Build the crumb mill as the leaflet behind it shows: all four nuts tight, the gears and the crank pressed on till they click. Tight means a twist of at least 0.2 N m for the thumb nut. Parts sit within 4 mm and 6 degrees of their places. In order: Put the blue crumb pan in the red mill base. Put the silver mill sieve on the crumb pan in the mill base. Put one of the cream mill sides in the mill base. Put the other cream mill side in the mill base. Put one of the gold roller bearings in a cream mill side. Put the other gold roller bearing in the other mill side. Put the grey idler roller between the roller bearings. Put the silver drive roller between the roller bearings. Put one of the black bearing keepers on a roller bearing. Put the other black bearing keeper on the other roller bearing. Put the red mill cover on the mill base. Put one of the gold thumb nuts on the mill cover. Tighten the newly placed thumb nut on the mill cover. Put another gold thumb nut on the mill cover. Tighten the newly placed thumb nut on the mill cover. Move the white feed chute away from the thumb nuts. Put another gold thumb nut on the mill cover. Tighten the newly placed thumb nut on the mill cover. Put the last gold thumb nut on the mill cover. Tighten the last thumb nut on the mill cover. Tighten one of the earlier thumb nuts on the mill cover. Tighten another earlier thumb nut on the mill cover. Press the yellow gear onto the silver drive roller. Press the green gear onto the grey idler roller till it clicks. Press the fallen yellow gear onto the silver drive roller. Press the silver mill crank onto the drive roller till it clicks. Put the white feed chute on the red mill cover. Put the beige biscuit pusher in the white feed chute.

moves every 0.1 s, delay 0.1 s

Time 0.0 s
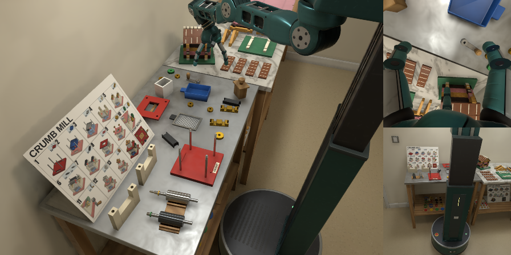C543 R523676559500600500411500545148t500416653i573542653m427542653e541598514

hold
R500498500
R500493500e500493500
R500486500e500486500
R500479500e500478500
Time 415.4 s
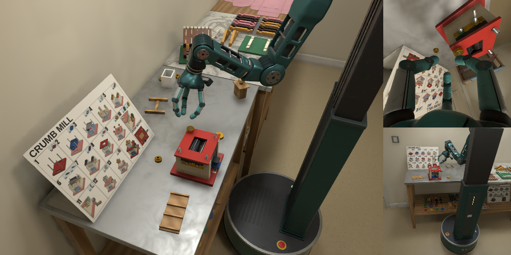C543 R495665444479582446516449416039t500472652i524514653m476514653e570636469

R490500490488513497500
R491500491488514497500
R491499491488514497500
R492499491488513496500
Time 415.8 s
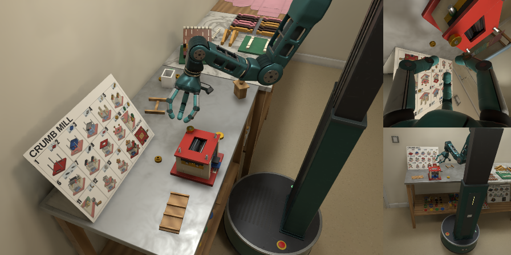C543 R491665440471572437497434425039t500472652i524514653m476514653e568635470

R492499492488513495500
R492499493488513495500
R491498493488513495500
R492498493488513495500
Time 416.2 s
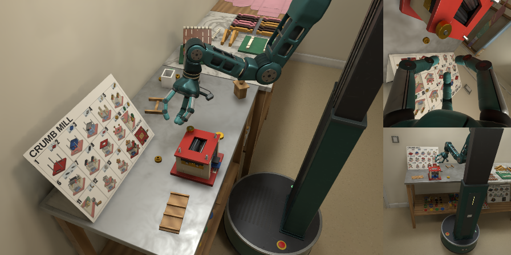C543 R487664436463563432477423441039t500472652i524514653m476514653e567635471

R492498494489513494500
R493498494489513494500
R493498495489513493500
R494498496489513493500
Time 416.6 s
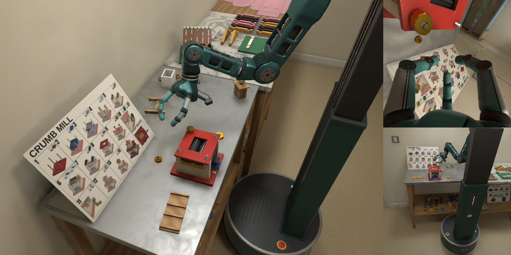C543 R483663433454555430459417461039t500472652i524514653m476514653e566634471

R493497496489513493500
R494499496489512492500
R494498496489512492500
R494498497489512492500
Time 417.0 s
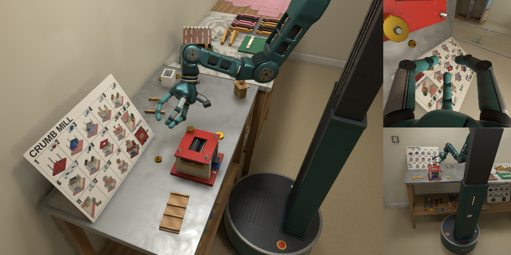C543 R480662431446549431443419487039t500472652i524514653m476514653e565634472

R495498497489512491500
R495498497489512491500
R495498498489511490500
R495498498489511490500
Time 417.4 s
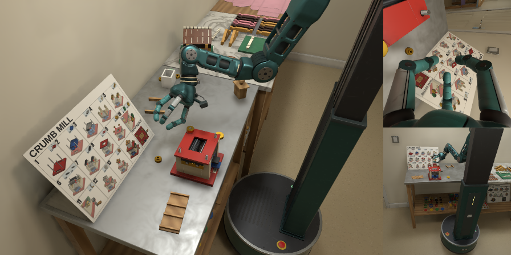C543 R478661430442547433432427508039t500472652i524514653m476514653e564634472

R496498498489511490500
R496499498490511490500
R497499499490511489500
R497498498489510489500
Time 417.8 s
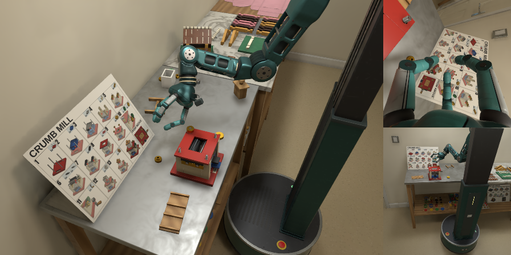C543 R476661430438546437424444533039t500472652i524514653m476514653e564633473

R497498498489510489500
R497499499490510489500
R498499499490509488500
R498498499492507490500
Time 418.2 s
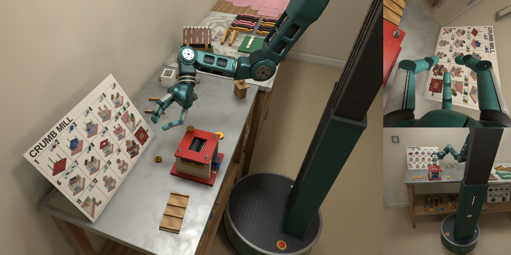C543 R475660429437548439422461550039t500472652i524514653m476514653e563633473

R499499500496504495500
R500500500
hold
hold
R500499499495504495500
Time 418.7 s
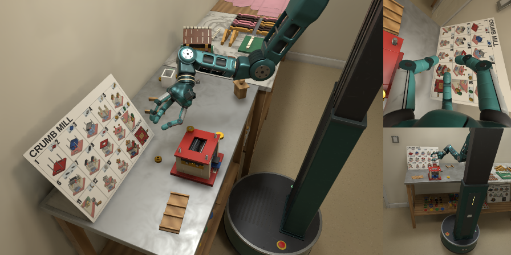C543 R475660429437548439423467554039t500472652i524514653m476514653e563633474

R499499499491508490500
R499498499490509488500
R499498498490508487500
R499498498490508487500
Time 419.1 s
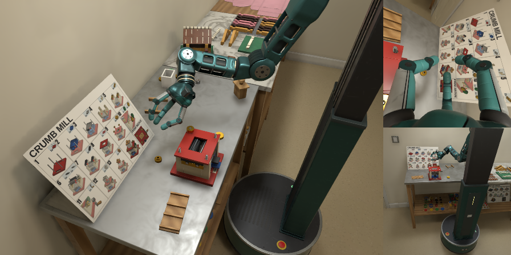C543 R474659428438550440426485565039t500472652i524514653m476514653e563633474

R499497498489508487500
R499496498489507487500
R499496499490507487500
R499496499490507486500
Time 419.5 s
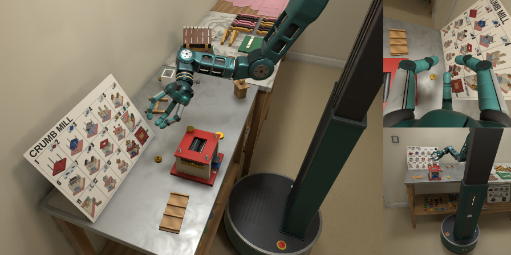C543 R474658427441553439433511573039t500472652i524514653m476514653e562632474

R500496498489507486500
R500496498489507487500
R500496498490506487500
R500494498489506486500
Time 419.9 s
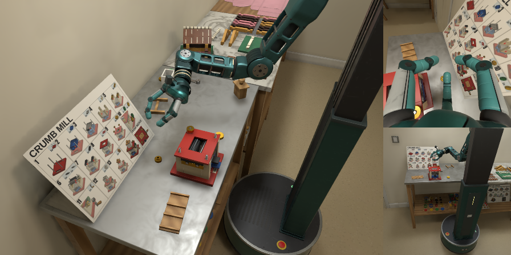C543 R474656427446555436446536576039t500472652i524514653m476514653e561632475

R500494498489506486500
R500494498489505486500
R499493498489505486500
R499492499489505486500
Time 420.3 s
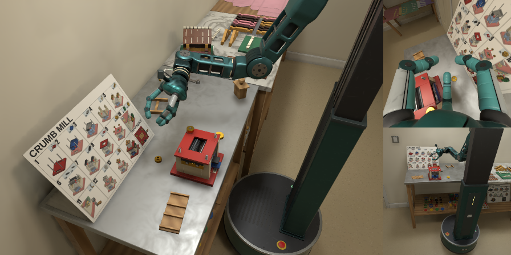C543 R474654426453555431462558572039t500472652i524514653m476514653e560632475

R499492499489504486500
R499491499489504487500
R498491499489505487500
R497490499489505486500
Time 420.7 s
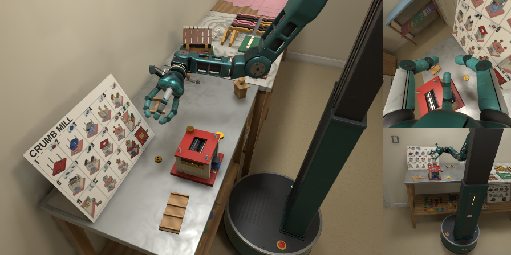C543 R474649425460552424484577562039t500472652i524514653m476514653e560631476

R497489500489504486500
R496489501489504486500
R496489501489504487500
R495490501490504488500
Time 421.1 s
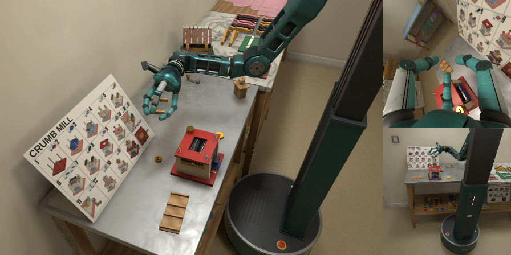C543 R472644425467547418505587548039t500472652i524514653m476514653e558631476

R495491501492504490500
R497495501495502494500
hold
hold
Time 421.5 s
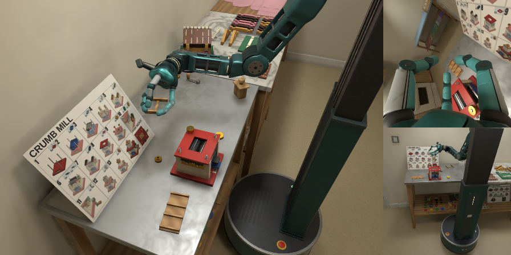C543 R471642425469544416516590541039t500472652i524514653m476514653e558630476

hold
R500503500
R500507500e500508500
R500513500e500516500
R500518500e501521500
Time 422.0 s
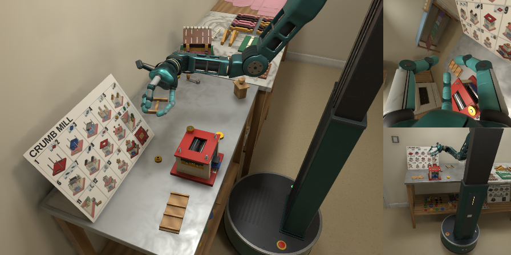C543 R471644425468544416515590541039t500472652i524514653m476514653e558634476

R500522500e500521500
R500527500e500521500
R500526500e500521500
R500522500e500521500
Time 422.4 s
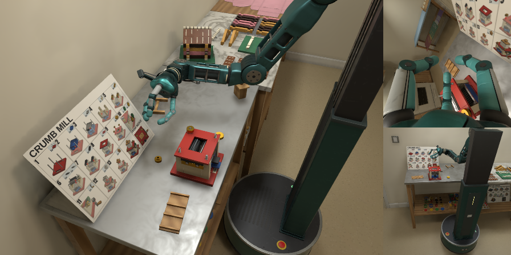C543 R471656425468544416516590541039t500472652i524514653m476514653e558643476

R500520500e500521500
R500520500e500521500
R500521500e500521500
R500522500e500521500
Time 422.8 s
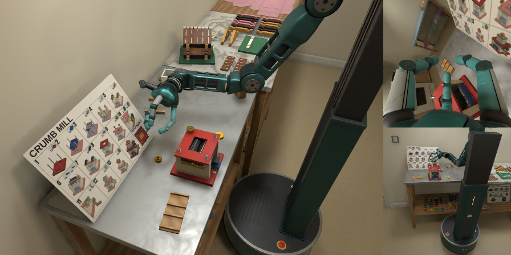C543 R471664425468544416515590541039t500472652i524514653m476514653e558652476

R500522500e500521500
R500521500e500521500
R500520500e500521500
R500520500e500521500
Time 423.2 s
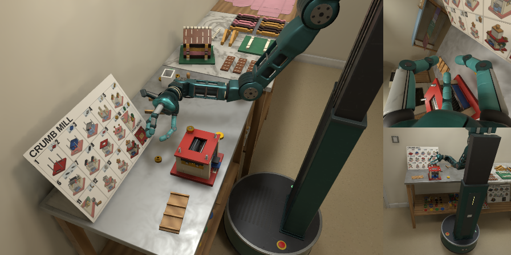C543 R471675425468544416515590541039t500472652i524514653m476514653e558661476

R500520500e500521500
R500520500e500521500
R500520500e500521500
R500521500e500521500
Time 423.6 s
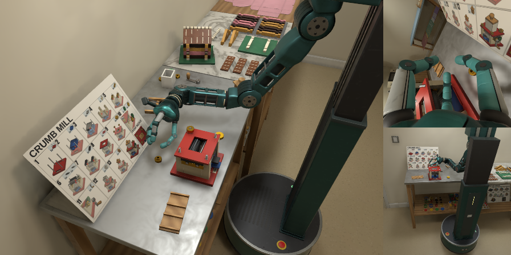C543 R471683425468544416515590541039t500472652i524514653m476514653e558671476

R500520500e500521500
R500517500e501521500
R500512500e501519500
R500507500e501511500
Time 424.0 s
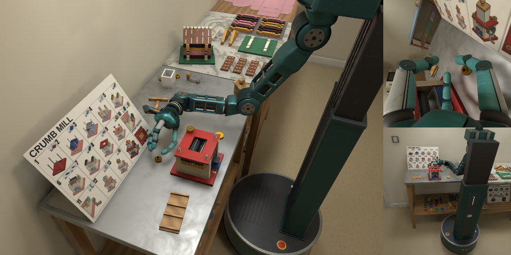C543 R471691425468544416515590541039t500472652i524514653m476514653e558679476

hold
hold
hold
hold
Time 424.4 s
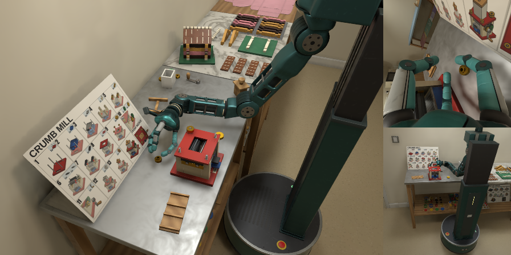C543 R471692425468544416515590541039t500472652i524514653m476514653e558680476

hold
R501508501
R502516501500501500500
R501519501
R501518500
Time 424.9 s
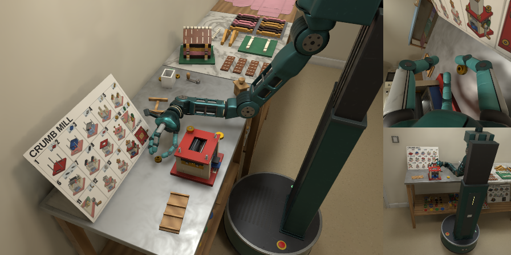C543 R471697425468544416516590541039t500472652i524514653m476514653e558680476

R500514500
R500510500
R500506500
hold
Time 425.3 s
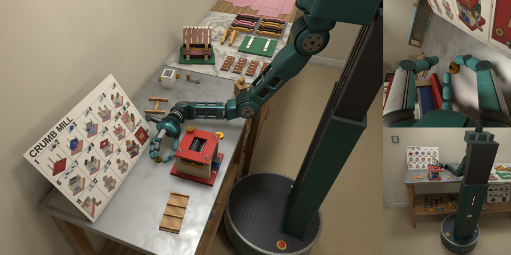C543 R471701425468543416516590540039t500472652i524514653m476514653e557680476

hold
Rt500502500i497498499m502499500
Rt500508500i492495499m507496500
Rt500511500i491495500m509495500
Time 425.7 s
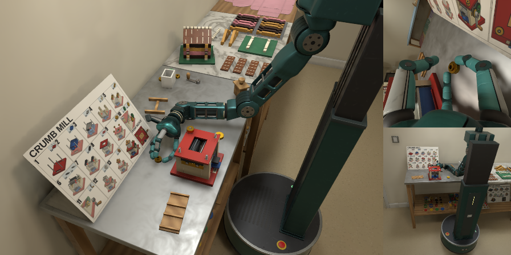C543 R471701425468544416516590541033t500475652i521512652m479512652e557680476

Rt500510500i496498500m504498500
R500501500t500499499i497498498m503498498
Rt500499498i493496495m507496495
Rt500502497i489494494m511494494
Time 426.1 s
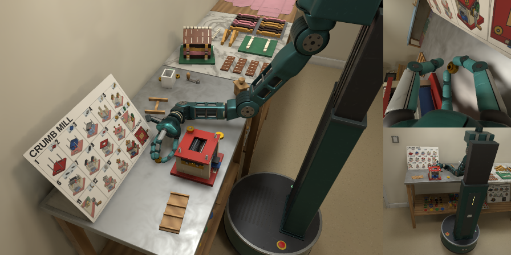C543 R471702425468544416516590541026t500481652i519511653m481511653e557680476

hold
hold
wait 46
R500499500
R500497500
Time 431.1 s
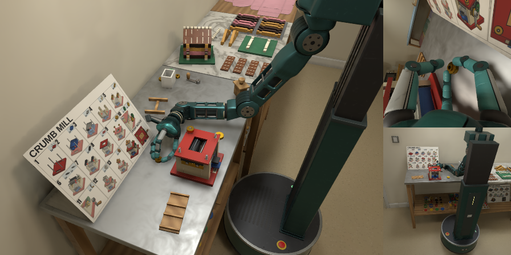C543 R471702425468544416516590541023t500484649i519511652m481511652e558680476

R500492500
R500489500
R500487500
R500487500
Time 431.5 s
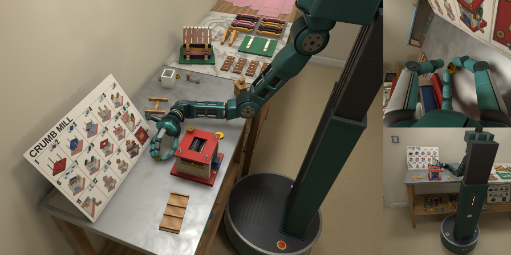C543 R471698425468544416516590541023t500484649i519511652m481511652e558680476

R500491500
hold
hold
hold
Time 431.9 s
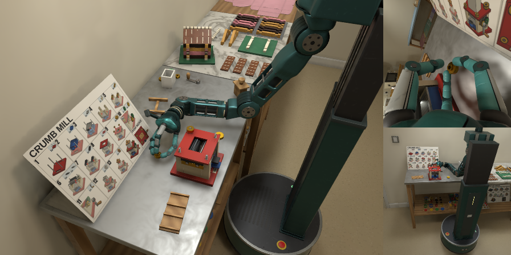C543 R471695425468544416516590541023t500484649i519511652m481511652e558681476

hold
R501496501504501498500
R501492502508502497500
R502489505511504495500
R504489508513505494500
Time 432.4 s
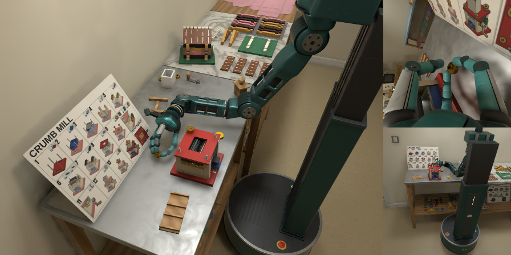C543 R472693427467554422521584549023t500484649i519511652m481511652e560681476

R505490512514505494500
R506491515515505493500
R506492517515506492500
R506494518515506492500
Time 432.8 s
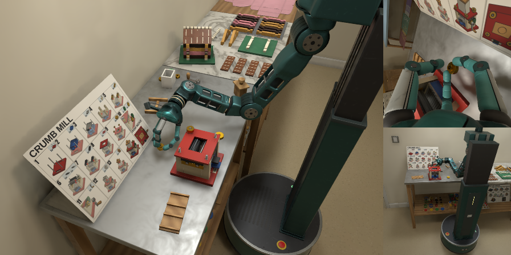C543 R474689433468573439534569564023t500484649i519511652m481511652e561682476

R507496519515505492500
R508497519514505492500
R507498520514506491500
R507499520514506490500
